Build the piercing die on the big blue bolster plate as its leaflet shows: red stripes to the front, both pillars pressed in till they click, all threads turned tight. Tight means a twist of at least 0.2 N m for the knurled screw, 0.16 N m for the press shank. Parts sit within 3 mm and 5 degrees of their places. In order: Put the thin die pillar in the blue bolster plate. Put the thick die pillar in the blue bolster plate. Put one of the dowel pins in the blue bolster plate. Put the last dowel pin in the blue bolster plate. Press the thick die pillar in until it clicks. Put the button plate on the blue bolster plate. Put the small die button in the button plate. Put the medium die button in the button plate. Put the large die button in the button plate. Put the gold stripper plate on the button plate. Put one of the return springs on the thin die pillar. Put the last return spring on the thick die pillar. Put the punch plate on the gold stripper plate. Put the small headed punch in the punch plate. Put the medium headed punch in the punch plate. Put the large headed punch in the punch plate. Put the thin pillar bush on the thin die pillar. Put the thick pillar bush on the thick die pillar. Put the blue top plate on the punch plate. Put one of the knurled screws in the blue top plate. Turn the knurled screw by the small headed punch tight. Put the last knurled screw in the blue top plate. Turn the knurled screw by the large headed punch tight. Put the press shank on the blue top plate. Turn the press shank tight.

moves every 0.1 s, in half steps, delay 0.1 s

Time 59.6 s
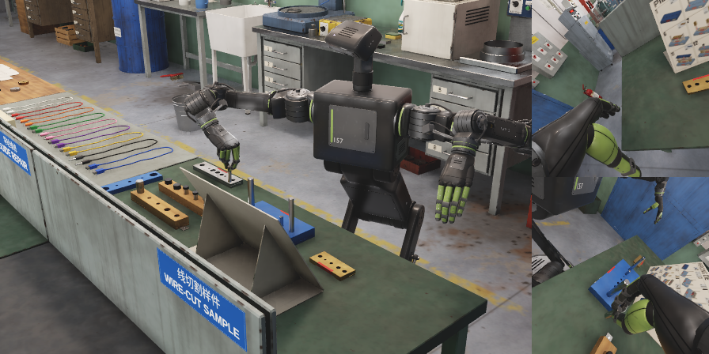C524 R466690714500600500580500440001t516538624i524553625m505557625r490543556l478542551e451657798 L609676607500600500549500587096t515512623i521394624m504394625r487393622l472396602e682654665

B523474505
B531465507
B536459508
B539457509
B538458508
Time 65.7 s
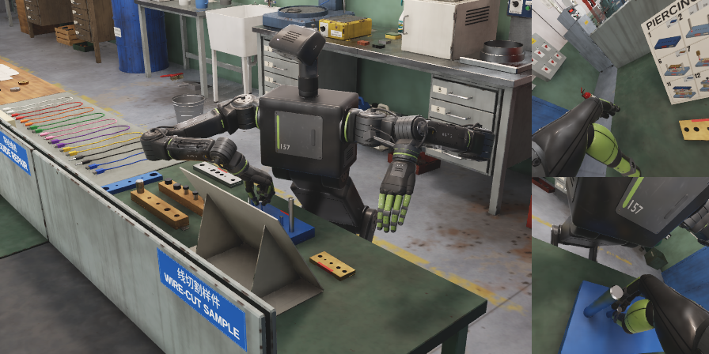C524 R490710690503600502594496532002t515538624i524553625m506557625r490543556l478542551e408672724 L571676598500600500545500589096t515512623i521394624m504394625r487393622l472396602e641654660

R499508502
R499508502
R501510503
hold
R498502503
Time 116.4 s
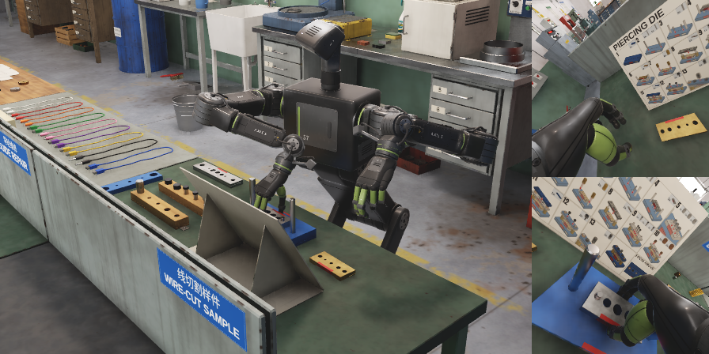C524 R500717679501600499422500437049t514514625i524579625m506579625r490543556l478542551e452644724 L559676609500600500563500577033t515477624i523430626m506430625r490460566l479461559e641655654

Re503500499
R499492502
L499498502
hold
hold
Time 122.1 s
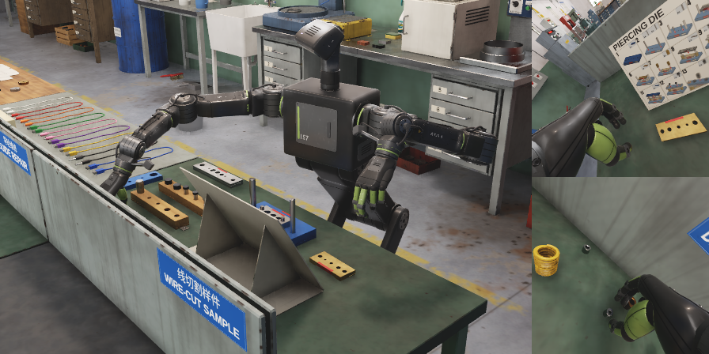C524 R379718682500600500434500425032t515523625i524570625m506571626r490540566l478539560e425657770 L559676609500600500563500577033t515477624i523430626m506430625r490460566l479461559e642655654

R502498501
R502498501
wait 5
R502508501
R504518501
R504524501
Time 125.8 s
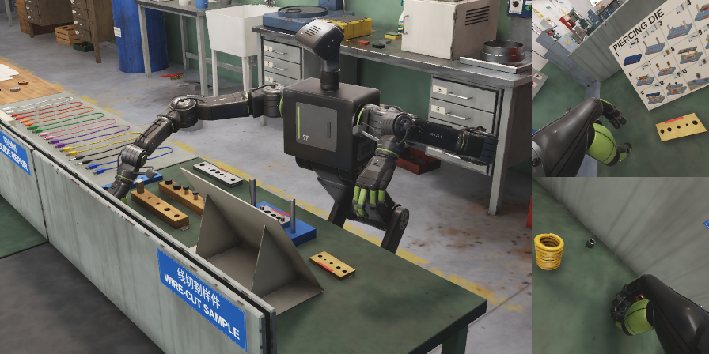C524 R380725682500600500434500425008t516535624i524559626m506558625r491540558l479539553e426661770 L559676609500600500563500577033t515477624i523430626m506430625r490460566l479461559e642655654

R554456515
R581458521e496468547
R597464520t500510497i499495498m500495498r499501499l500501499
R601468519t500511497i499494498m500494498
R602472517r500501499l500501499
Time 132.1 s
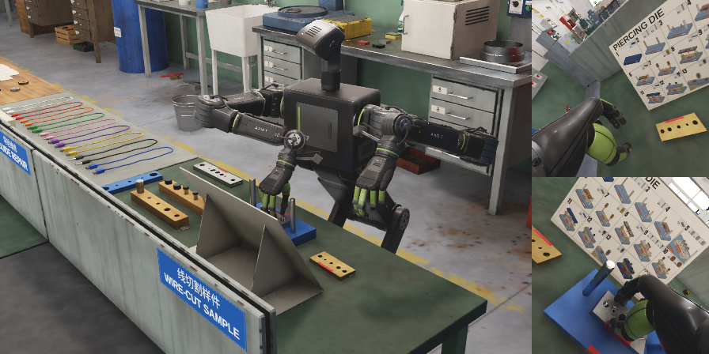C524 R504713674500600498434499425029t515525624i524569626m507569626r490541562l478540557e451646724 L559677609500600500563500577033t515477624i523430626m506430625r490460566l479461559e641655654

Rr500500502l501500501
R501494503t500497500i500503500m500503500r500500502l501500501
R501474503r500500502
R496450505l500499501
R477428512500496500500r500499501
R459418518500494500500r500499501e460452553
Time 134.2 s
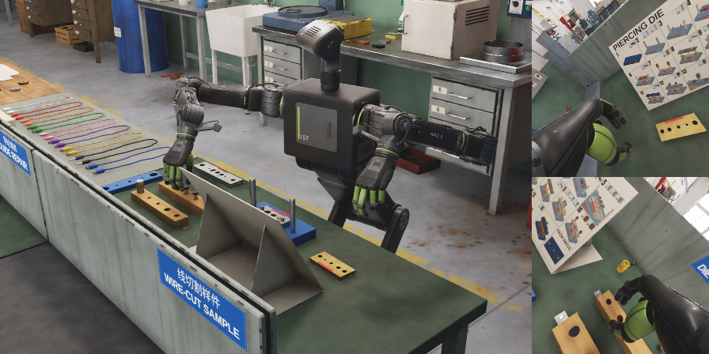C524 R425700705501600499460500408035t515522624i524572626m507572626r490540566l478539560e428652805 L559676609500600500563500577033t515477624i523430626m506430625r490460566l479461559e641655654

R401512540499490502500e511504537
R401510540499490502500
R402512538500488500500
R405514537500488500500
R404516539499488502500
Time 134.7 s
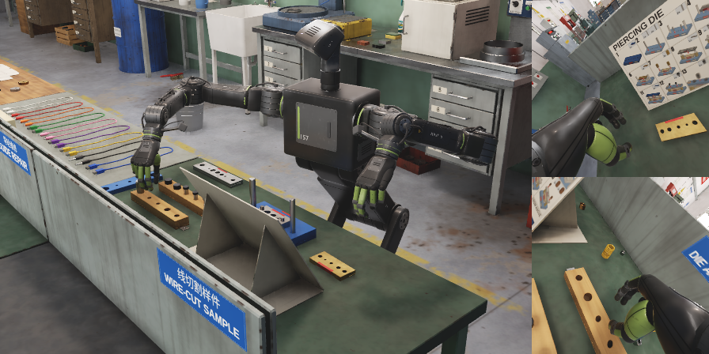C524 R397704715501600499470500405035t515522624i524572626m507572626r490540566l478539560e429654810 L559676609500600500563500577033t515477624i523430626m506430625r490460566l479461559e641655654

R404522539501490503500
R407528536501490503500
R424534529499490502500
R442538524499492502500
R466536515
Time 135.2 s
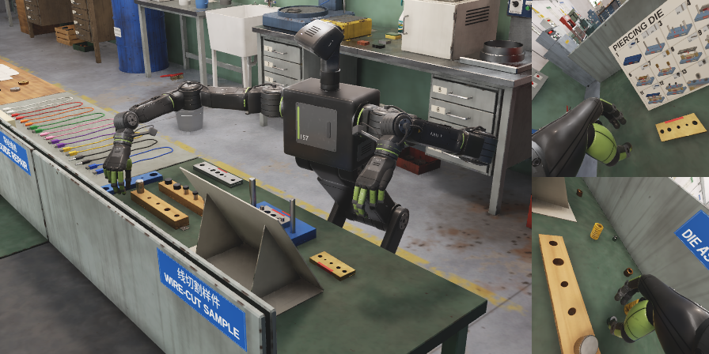C524 R375713724501600500478500402035t515522624i524572626m507572626r490540566l478539560e427658804 L559676609500600500563500577033t515477624i523430626m506430625r490460566l479461559e641655654

R485528508
R497514503
R501502503499498502500
hold
hold
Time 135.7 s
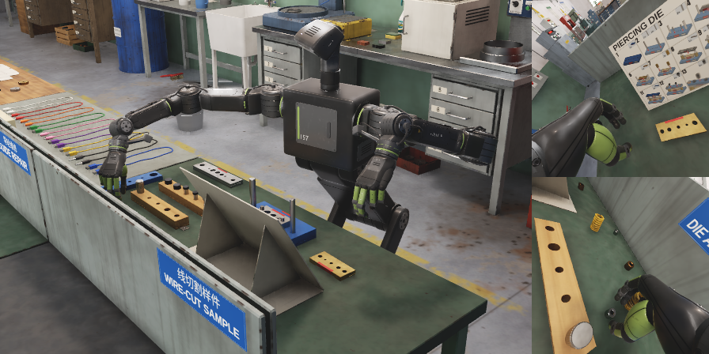C524 R373718725500600500480500402035t515522624i524572626m507572626r490540566l478539560e427660803 L559676609500600500563500577033t515477624i523430626m506430625r490460566l479461559e641655654

hold
hold
hold
R504496499e498492499
hold
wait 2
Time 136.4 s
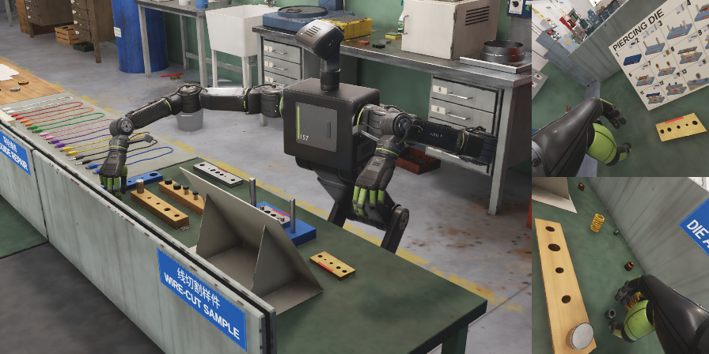C524 R373717725500600500480500402035t515522624i524572626m507572626r490540566l478539560e427659803 L559676609500600500563500577033t515477624i523430626m506430625r490460566l479461559e641655654

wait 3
R499508502
R497520501502500501500
R498526499
R498524499
R500518500
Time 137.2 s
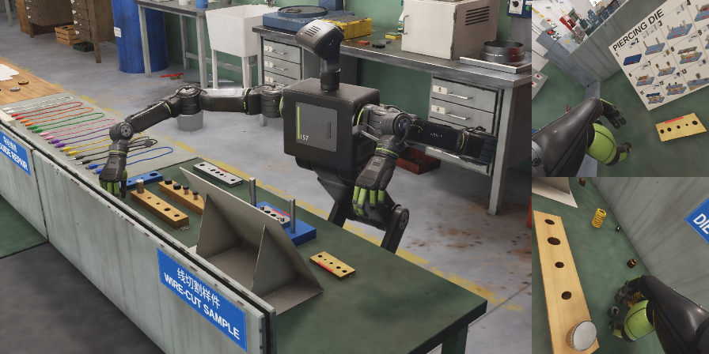C524 R372723725500600501480501402035t515522624i524572626m507572626r490540566l478539560e427661801 L559676609500600500563500577033t515477624i523430626m506430625r490460566l479461559e641655654

R501512503
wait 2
R502498501
hold
Rt500505500i500494500m500494500
hold
Rt500505500i500494500m500494500
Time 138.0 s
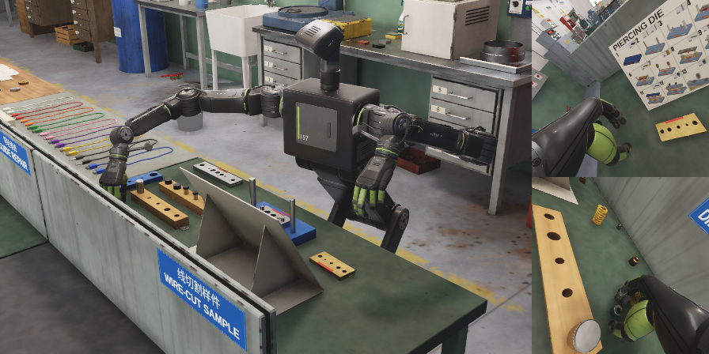C524 R372725725500600501480501402032t515523624i524570626m507570626r490540566l478539560e427661801 L559676609500600500563500577033t515477624i523430626m506430625r490460566l479461559e641655654

Rt500504500i500494500m500494500
Rt500504500i500494500m500494500
Rt500504500i500494500m500494500
Rt500504500i500494500m500494500
Rt500502500i500494500m500493499
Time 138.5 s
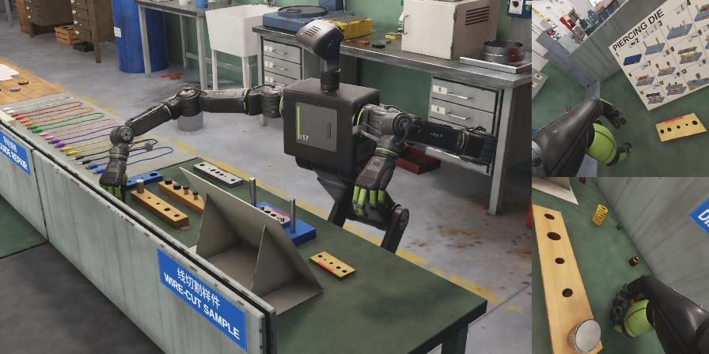C524 R372725725500600501480501402014t515530625i524560626m507560626r490540566l478539560e427661801 L559676609500600500563500577033t515477624i523430626m506430625r490460566l479461559e641655654

Ri499498499m500498498
Rt501508498i499498499m499497498r500500499l501500499
Rt501513496i499497498m499496498r500500497l501500497
Rt501514496i499495498m499495498
Ri499494498r500500497l501500497
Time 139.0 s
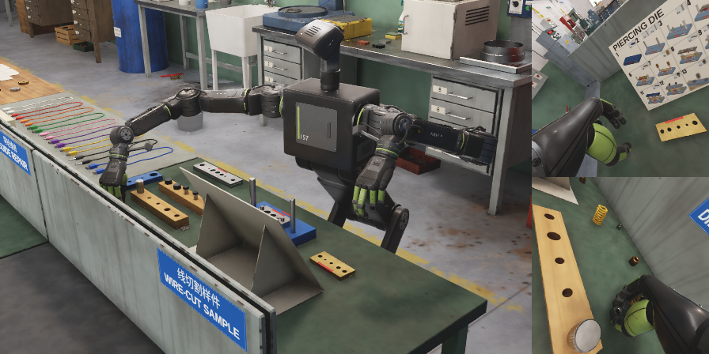C524 R372725725500600501480501402011t515532624i524558626m506558626r490540564l479539558e427661801 L559676609500600500563500577033t515477624i523430626m506430625r490460566l479461559e641655654

Ri499493498m500493497r500500497l501500497
Rr500500497
hold
Rr500500497l500500498
R501494503
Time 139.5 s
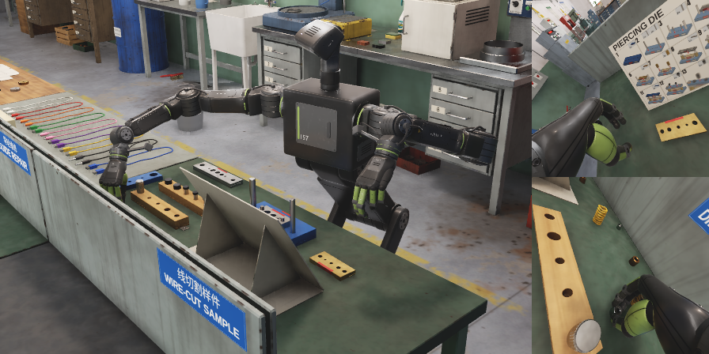C524 R372725725500600501480501402011t515532624i525558626m506558626r490540560l480539555e427661801 L559676609500600500563500577033t515477624i523430626m506430625r490460566l479461559e641655654

R504474501
R511450497r500501498l500501499
R535432490
R558428481
R577438474r499501499l500501499
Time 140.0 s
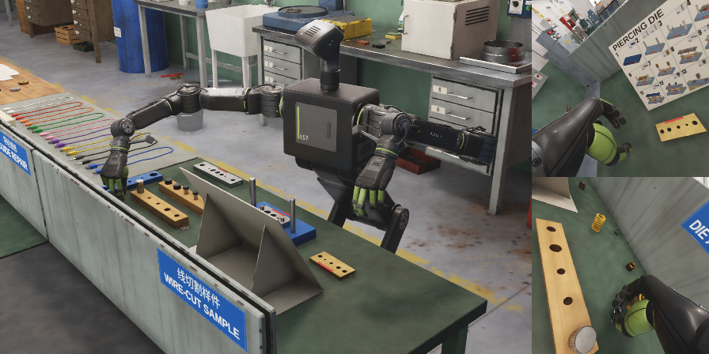C524 R377714723500600500480500402011t515532624i525557626m506558626r491540557l479540552e428657806 L559676609500600500563500577033t515477624i523430626m506430625r490460566l479461559e642655654

R589452469e509480524
R596464467e507484519
R599472466r500502499l500501499e506488514
R601480467
R601480467
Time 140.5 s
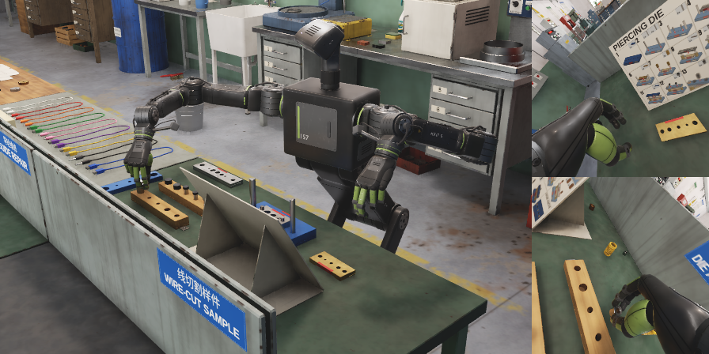C524 R399704715499600500480500402011t515532624i525557626m506558626r490542556l478541551e429654810 L559676609500600500563500577033t515477624i523430626m506430625r490460566l479461559e642655654

R601480467
R601482465
R599482464
R599482466e491480462
R599482466e490478451
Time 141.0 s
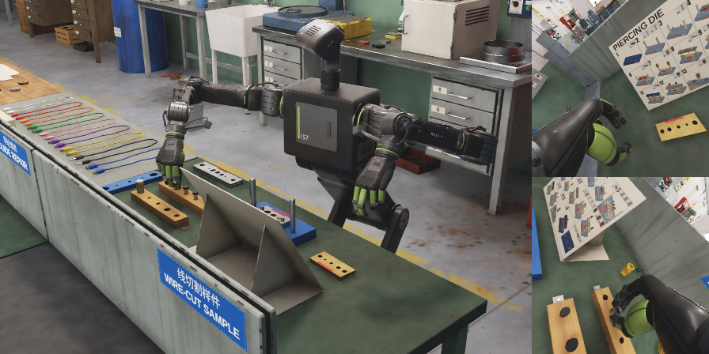C524 R430698704500600500480500402011t515532624i525557626m506558626r490543556l478542551e427650803 L559676609500600500563500577033t515477624i523430626m506430625r490460566l479461559e641655654

R601482467e491478443
R601484467e494474433
R599484466500502500500
R599482466
R599482466
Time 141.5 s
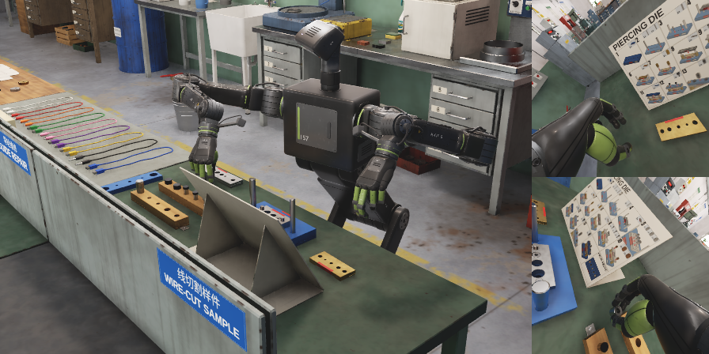C524 R457694694500600500479500402011t515532624i525557626m506558626r490543556l478542551e426644784 L559677609500600500563500577033t515477624i523430626m506430625r490460566l479461559e641655654

R599482466
R600486468
R598496468e530470396
R596508467
R589530469
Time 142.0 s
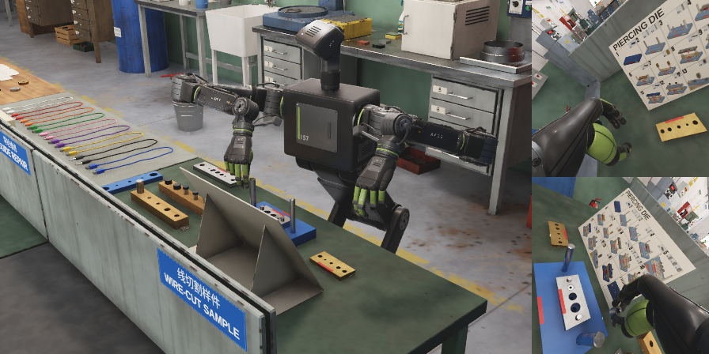C524 R485692684500600500479500402011t515532624i525557626m506558626r490543556l478542551e432636756 L559676608500600500563500577033t515477624i523430626m506430625r490460566l479461559e641655654

R577552476
R551562485
R528562492
R511548499e512524476
R503530503
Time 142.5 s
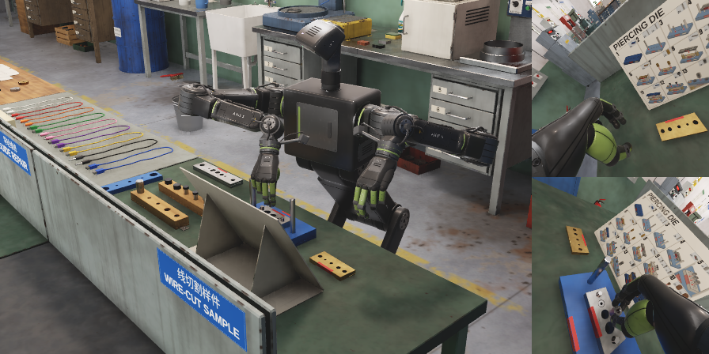C524 R500707678500600500479500402011t515532624i525557626m506558626r490543556l478542551e438644740 L559677608500600500563500577033t515477624i523430626m506430625r490460566l479461559e641655654

R501512503
R501502503499500502500
R499498502
hold
hold
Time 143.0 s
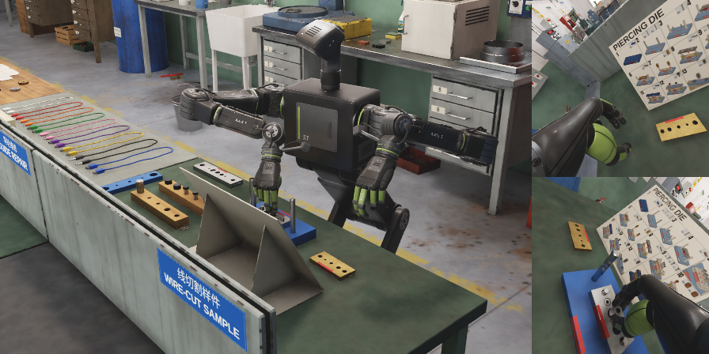C524 R501710678500600500479500402011t515532624i525557626m506558626r490543556l478542551e439645739 L559677609500600500563500577033t515477624i523430626m506430625r490460566l479461559e641655654

hold
R497498503
hold
Rt500512497i498493498m500494498
hold
hold
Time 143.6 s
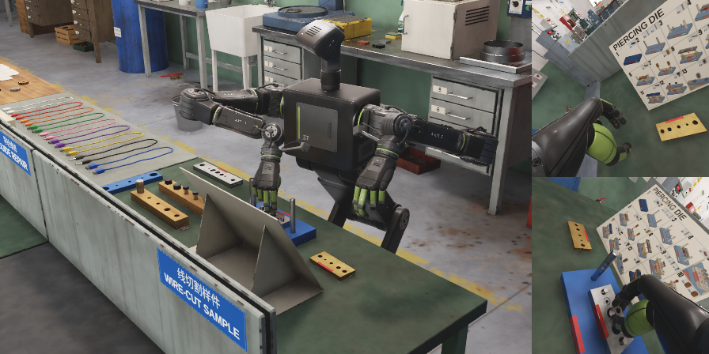C524 R500710678500600500479500402011t515532624i524557626m507558626r490543556l478542551e438645740 L559677609500600500563500577033t515477624i523430626m506430625r490460566l479461559e641655654

hold
hold
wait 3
R501502503498500499500
R501506503
R501508504
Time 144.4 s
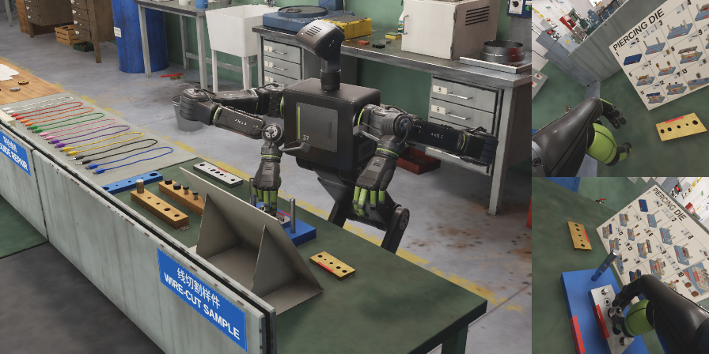C524 R500710678500600499479499402011t514531625i524557626m507558626r490543556l478542551e438646739 L559677609500600500563500577033t515477624i523430626m506430625r490460566l479461559e641655654

R499506502
R499506502
R499506504
hold
Rt502512496i498493497
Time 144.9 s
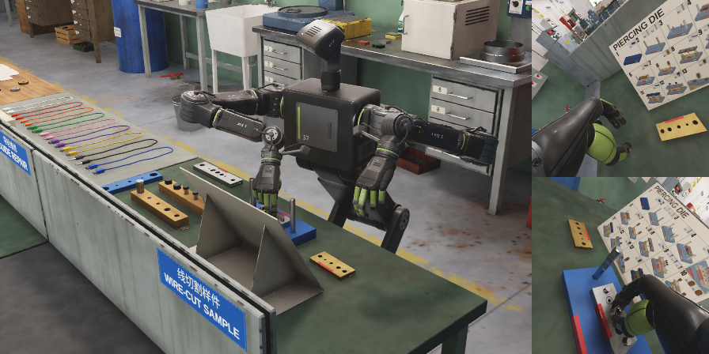C524 R500712678500600499479499402011t514532625i524557626m507558626r490543556l478542551e438647739 L559677609500600500563500577033t515477624i523430626m506430625r490460566l479461559e641655654

hold
hold
Rt501506499i499496499m500497499
Rt499500500i500499500m500499500
R501498503t500498500i500502500m500502500
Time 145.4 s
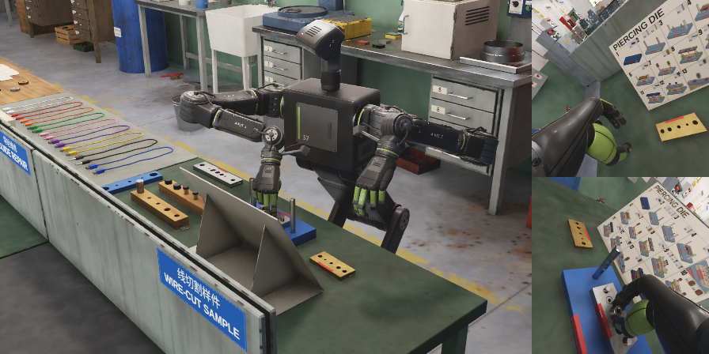C524 R500712678500600499479499402012t515531624i524558626m507559626r490543556l478542551e438647739 L559677609500600500563500577033t515477624i523430626m506430625r490460566l479461559e641655654

Rt500496500i500504500m500504500
Rt500490500i501512500m500512499r500499502l500499501
Ri500512500m500511499r500498506l501498505
Rt500497500i499507500m499507499r500499504l500499504
Rm499501500r500497504l501498504
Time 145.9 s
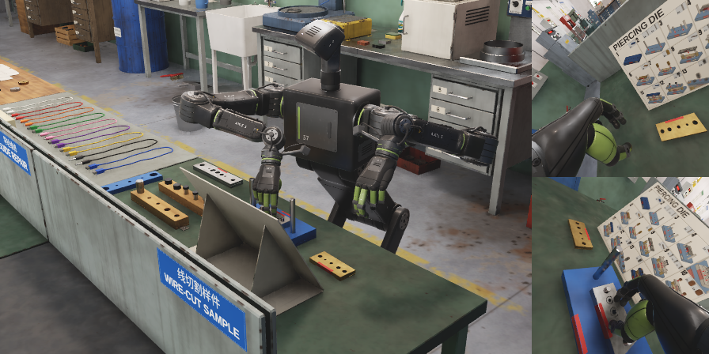C524 R501712678500600499479499402034t515521625i524571626m507571626r490541560l478540554e438647739 L559677609500600500563500577033t515477624i523430626m506430625r490460566l479461559e641655654

Rr500499505l500499504
Rt500501500m500499500l501499504
Rr500501503
Rr500500502
Rr500500501l500500501
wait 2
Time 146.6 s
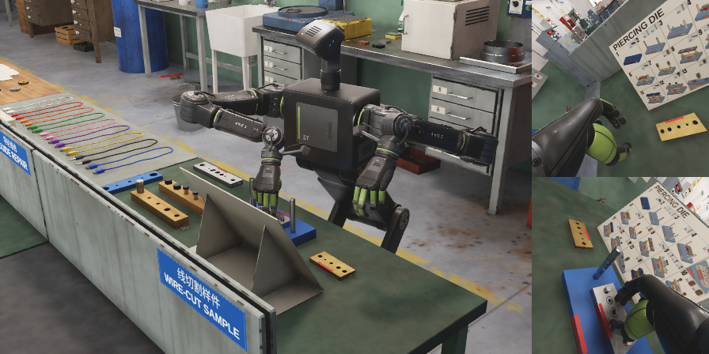C524 R501712678500600499479499402032t515523625i523570626m506570626r490540566l479539560e438647739 L559677609500600500563500577033t515477624i523430626m506430625r490460566l479461559e641655654

R497476503
R491452503
R467440504499496502500
R439440506499494504500
R419450506499492504500e467472578
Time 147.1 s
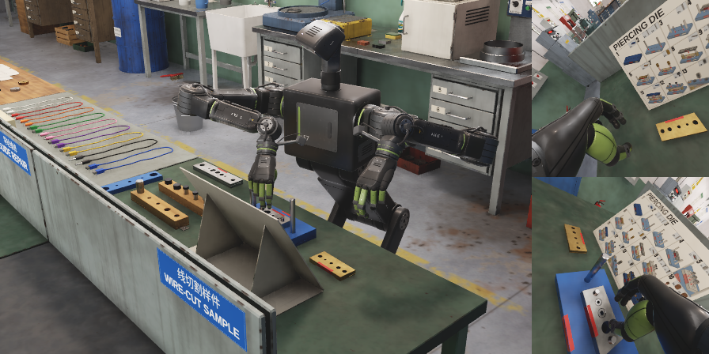C524 R493701679498600499482498402032t515523625i523570626m506570626r490540566l479539560e435641748 L559677609500600500563500577033t515477624i523430626m506430625r490460566l479461559e641655654

R408462505499492502500
R406470504499492504500
R406476504499492504500
R405478504501492504500
R402480505501492504500
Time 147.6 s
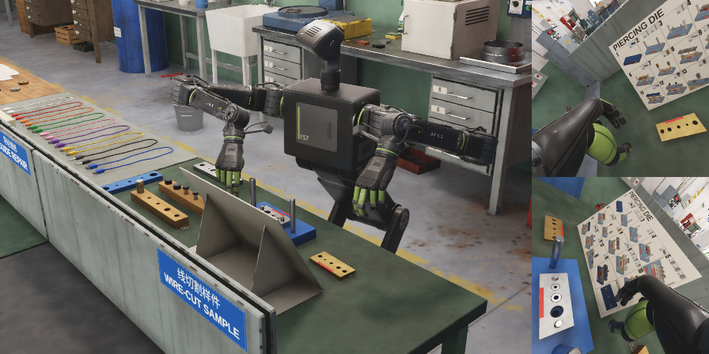C524 R467693679495600498489498401032t515523625i523570626m506570626r490540566l479539560e428640768 L559677609500600500563500577033t515477624i523430626m506430625r490460566l479461559e641655654

R402482505499492504500
R402482505499492504500e493504548
R404482506498492506500
R404482506498492506500
R402486505499492504500
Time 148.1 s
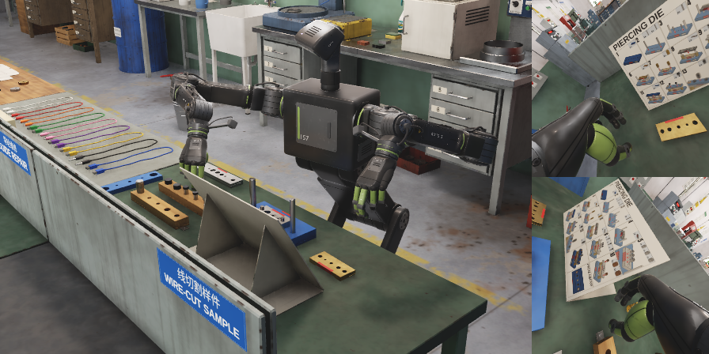C524 R440689680491600497497497400032t515523625i523570626m506570626r490540566l479539560e426642780 L559677609500600500563500577033t515477624i523430626m506430625r490460566l479461559e641655654

R402490505499492504500
R402498505498492506500
R406508506498492506500e498512506
R417524505497494503500
R434538504497494503500
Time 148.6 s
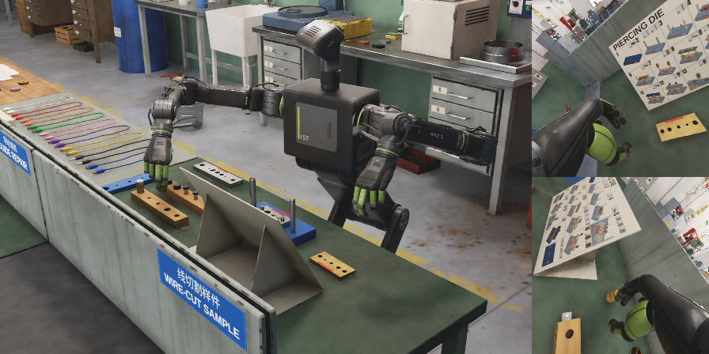C524 R416690681488599495504496400032t515523625i523570626m506570626r490540566l479539560e425646783 L559677609500600500563500577033t515477624i523430626m506430625r490460566l479461559e641655654

R461544503
R485536502499498502500
R497520501
hold
R501498503
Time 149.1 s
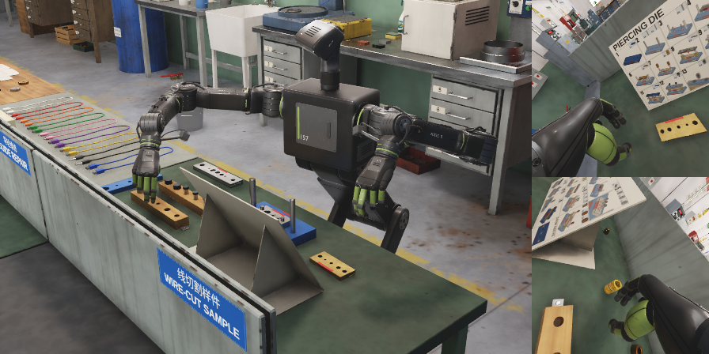C524 R408699681487599494506495400032t515523625i523570626m506570626r490540566l479539560e425651782 L559676609500600500563500577033t515477624i523430626m506430625r490460566l479461559e642655654

hold
B501500501
B506498511
B515496528
B524495544
B529494552
